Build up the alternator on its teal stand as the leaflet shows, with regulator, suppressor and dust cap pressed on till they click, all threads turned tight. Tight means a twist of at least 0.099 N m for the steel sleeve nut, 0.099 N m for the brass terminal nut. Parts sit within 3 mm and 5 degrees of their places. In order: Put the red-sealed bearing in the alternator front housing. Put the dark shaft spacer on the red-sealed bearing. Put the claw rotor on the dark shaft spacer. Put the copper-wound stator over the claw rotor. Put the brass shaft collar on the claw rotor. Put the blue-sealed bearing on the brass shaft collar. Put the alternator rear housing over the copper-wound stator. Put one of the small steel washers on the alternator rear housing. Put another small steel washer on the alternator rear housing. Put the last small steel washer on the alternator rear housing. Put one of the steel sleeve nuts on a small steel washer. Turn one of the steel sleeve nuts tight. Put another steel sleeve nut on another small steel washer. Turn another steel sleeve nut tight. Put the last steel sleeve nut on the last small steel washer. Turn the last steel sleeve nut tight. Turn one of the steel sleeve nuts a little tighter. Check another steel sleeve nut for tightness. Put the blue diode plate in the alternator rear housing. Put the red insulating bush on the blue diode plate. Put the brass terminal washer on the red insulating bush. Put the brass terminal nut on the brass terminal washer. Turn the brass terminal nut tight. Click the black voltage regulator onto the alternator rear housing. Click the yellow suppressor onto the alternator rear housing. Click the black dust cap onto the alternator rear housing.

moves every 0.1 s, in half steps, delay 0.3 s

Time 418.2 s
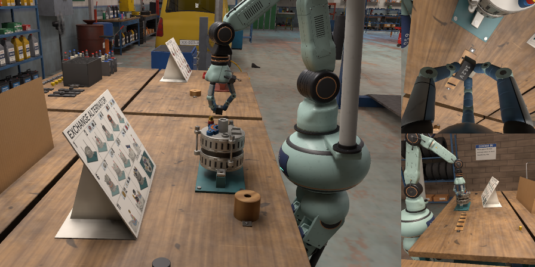C519 R516587573499600501400499507027t500475647i517510645m484510646e587478591

R524462397
R524464399
R521470405
R519482415
R514516443499500497500
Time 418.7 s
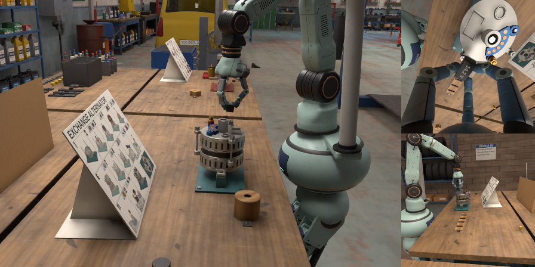C519 R522577545499600501400499507027t500475647i517510645m484510646e590477589

R506550470
R500556489
R499542497
R500524500
hold
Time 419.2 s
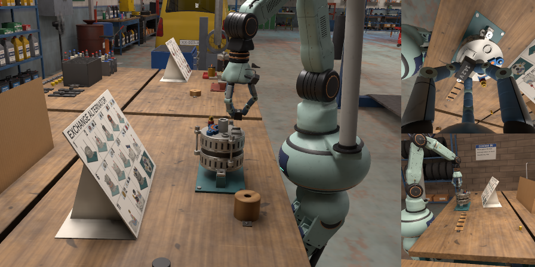C519 R526581530500600502400500507027t500475647i517510645m484510646e585479582

hold
hold
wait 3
R498508499501500498500
R498516499502500494500
R498520499
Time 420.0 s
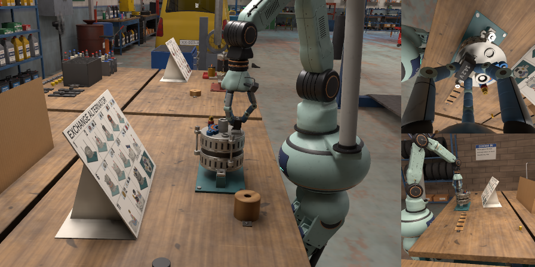C519 R526585530500600501400500507027t500475647i517510645m484510646e583480580

R498518499
hold
hold
R500500500
hold
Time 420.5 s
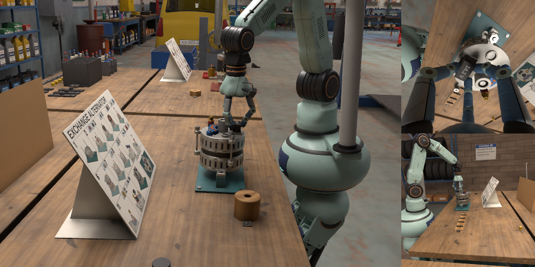C519 R526589529503600502400503507027t500475647i517510645m484510646e580481578

R500502500t500516493i497492498m504491497
R500508500t500521490i491488494m510487492
R500514500t500518493i484491491m517490490
R500514500
R500514500m515490491
R500516500
R498518499
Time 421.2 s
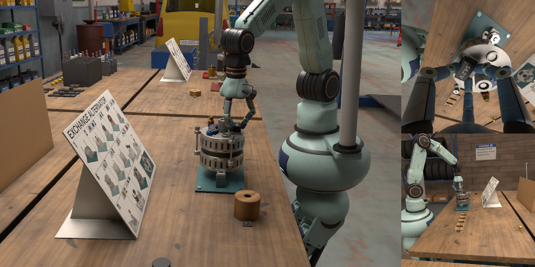C519 R526590530503600502400503507025t500476646i516510645m485510645e580481578

hold
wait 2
R498508499
R498500499
R498496499
R498494499
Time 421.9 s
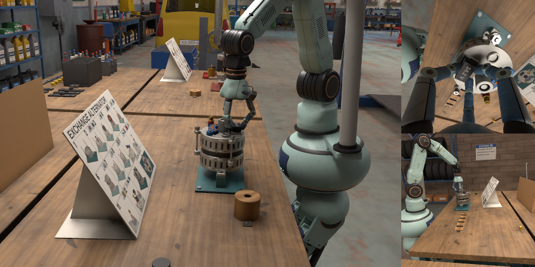C519 R526591530503600502400503507024t500477646i515511644m486511644e579481577

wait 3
Rt500508497i493495496m508494496
Rt500499500i499500500m501500500
Rt500498500i502501500m498501500
Rt500496500i503502500m497502500
Rt500494499i507504500m492504500
Rt500494500i508503502m490504501
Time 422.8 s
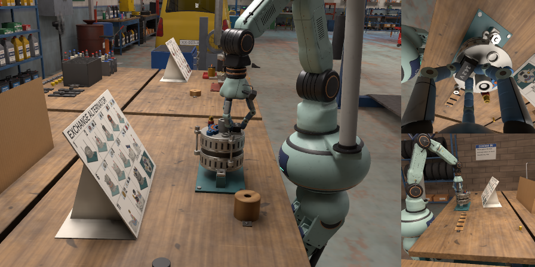C519 R526590530503600502400503507026t500475647i516511645m485511645e580481578

Rt500498500i507502501
Ri505501501m496501501
hold
hold
R502478501499496502500m499500500
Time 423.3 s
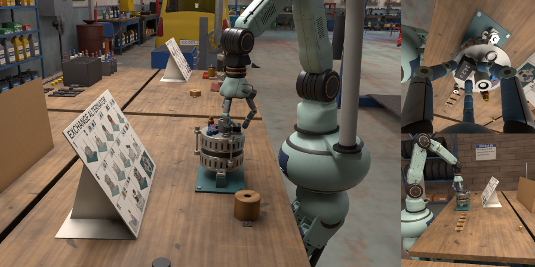C519 R526590529503600502400503507044t500468647i524515646m475515646e580481578

R502452501501492503500
R502430501502490505500
R497422503502490505500t500505500i497498500m504497500
R481440518501488507500
R463470536501486507500t500505500i496498500
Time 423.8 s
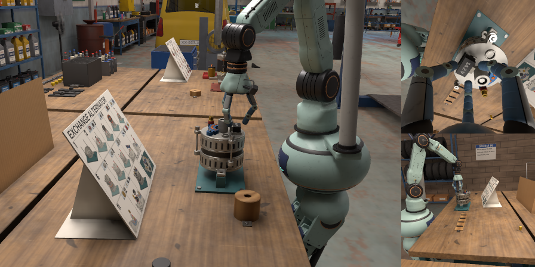C519 R526585530502600502400501504046t500469647i526515646m473516647e582480580

R446502555502486505500t500504500i496498500m504498500
R432524567504486506500t500501500i500500501m501500500
R427534573503486508500t500506498i493496497m508495497
R426536575503486508500t500501500i498499500m501499500
R426534575505484509500t500505498i493496497m506496497
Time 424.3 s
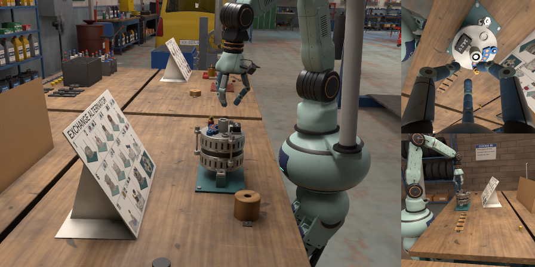C519 R519573537495600503400496492036t500475646i523513646m477513647e586478585

R426536575505484509500t500498501i502501501m498501501
R426536575505486509500i502501501
R425536574505486509500m497502502
R424534576505484509500
R426534577505486509500
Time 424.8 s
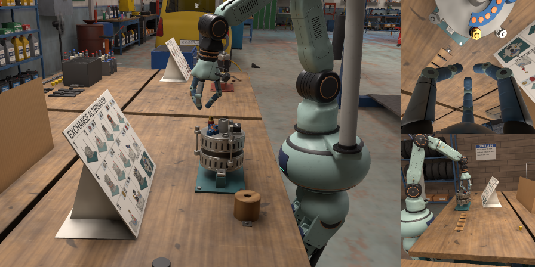C519 R499583557489599505403490478025t500479645i517510645m483510645e578481585

R426536577505486509500
R425536574505486509500
R425536574505486509500
R424536576507486509500
R424536576507484509500
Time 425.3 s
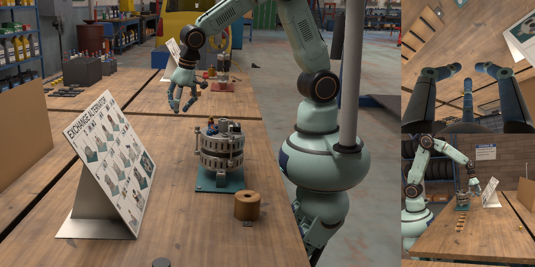C519 R479592578482598506408485465031t500477646i520512646m480511647e564486588

R426536575505484509500
R426536577505486509500
R424536576507486509500
R425536574508486508500
R425536574508486508500
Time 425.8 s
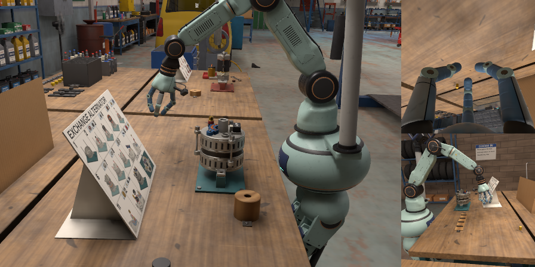C519 R458601598475597507415481451031t500477646i520512646m480511647e549496594

R425536574507486509500
R424536576507486509500
R424536576508486508500
R425536574508486508500
R429534570507488509500
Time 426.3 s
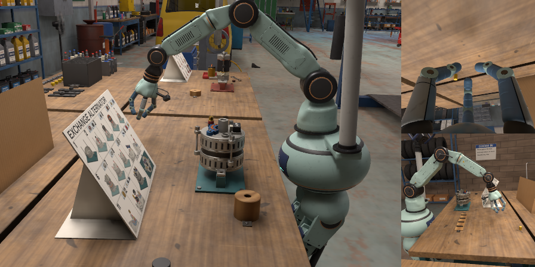C519 R438611618468594508423479439031t500477646i520512646m480511647e535510603

R436530562507488509500
R452524547506492507500
R466518533505494504500
R482510516
R493504506
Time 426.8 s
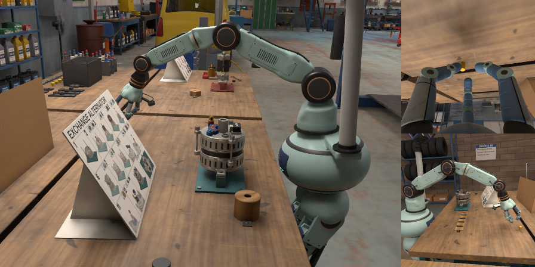C519 R419619638461592509433479429031t500477646i520512646m480511647e523532613

hold
hold
hold
hold
hold
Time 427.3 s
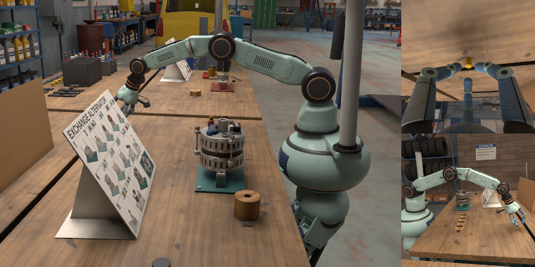C519 R415622642459591510435479427031t500477646i520512646m480511647e521540615

R491506501
R486514503
R488522502
R496524500
R500522500
R500520500t500506500i496497500m504498500
R500512500t500510500i492495500
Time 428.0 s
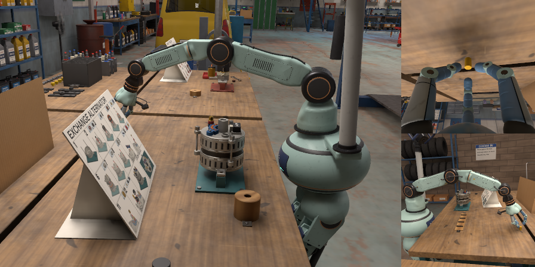C519 R413625643460591510435479427031t500477646i520512646m480511647e520544615

R500506500t500505500i496498500m504498500
Rt500504500i496498500m505497500
R503500499t500501499i498499499m503499499
R515500496t500504498i495497498m505497497
R531502494
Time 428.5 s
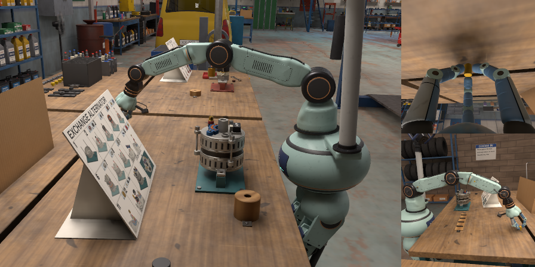C519 R413629643459591510435479427019t500484647i515508646m483510647e519546615

R541500491
R543500490500500500500t500502500i499499500m502499500
R542500488
R542500488
R541502489i498499499m503498499
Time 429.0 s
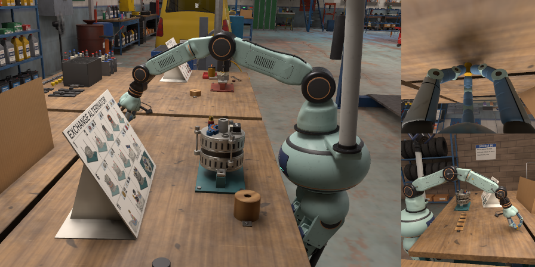C519 R418629641459591510435479427013t500486645i512507645m486508645e522537615

R541502489
R541502489
R541502489
R536502492
R529500493
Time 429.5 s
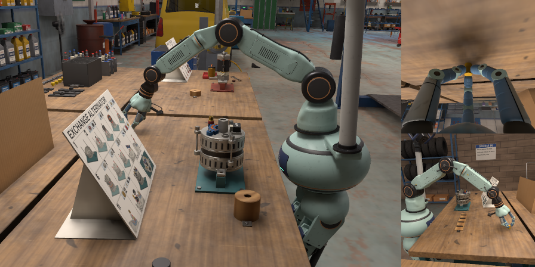C519 R429629638459590511435479427013t500487646i512507646m486509646e527525613

R517502496
Ri499499499
Rt500501500i499500500m501499500
Rt500499500i501501500m499501500
Rt500496500i503502500m497502500
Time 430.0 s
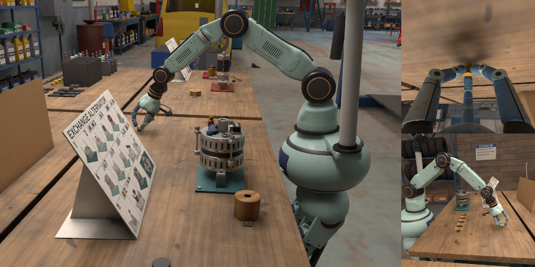C519 R438629636459590510435479427013t500487646i512507646m486508646e531518612

Rt500494500i505502500m495503500
Rt500492500i506503500m493504500
Ri505503501m496502500
Rt500496500i504502501m499500500
R500498500
R500488500
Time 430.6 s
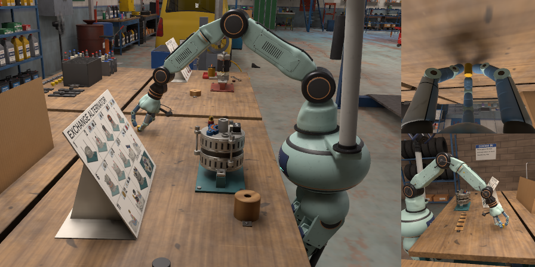C519 R438629636459591510435479427024t500481646i516509646m481511646e531518612

R500478500
R500484500
R500494500
hold
hold
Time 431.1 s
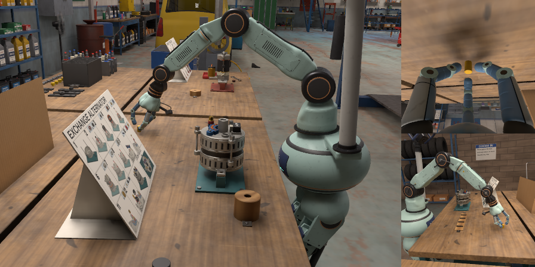C519 R438626636459591510435479427030t500477646i520511646m480512646e532517612

R498498499498500495500
R497496501497500488500
R497492501496500479500
R496492500494500473500
R494490499491500470500
R495490502492500468500
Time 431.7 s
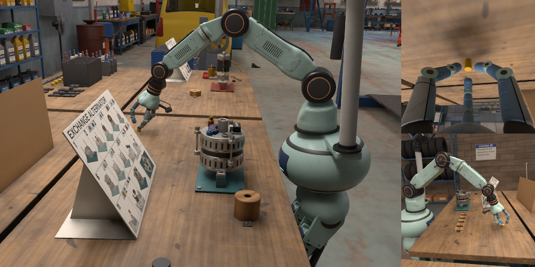C519 R438625636463592509434481427030t500477646i520511646m480512646e531518612

R497490503493500471500
R497492501494500473500
R497494501495500481500
R498496499496500485500
hold
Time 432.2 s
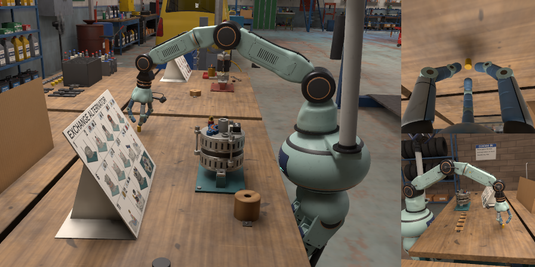C519 R437623636489599503431494428030t500477646i520511646m480512646e524531614

hold
hold
hold
hold
hold
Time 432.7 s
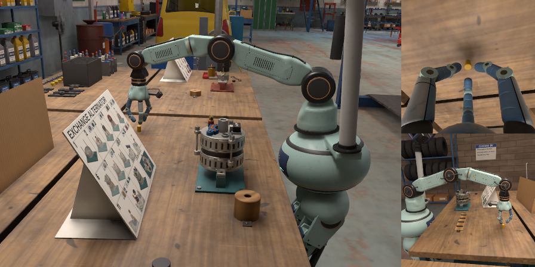C519 R437621636500600500430500428030t500477646i520511646m480512646e520542615

hold
R499516502
R499532502
R500534500
R500526500
R498516499
hold
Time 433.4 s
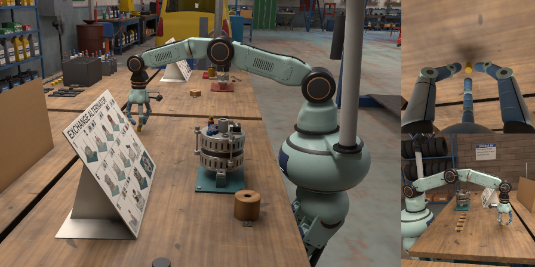C519 R437626637500600500430500428030t500477646i520511646m480512646e520543615

hold
Rt500504500i496498500m504498500
hold
Ri496498500m504498500
Rt500504500i496498500m504498500
Ri496498500m504498500
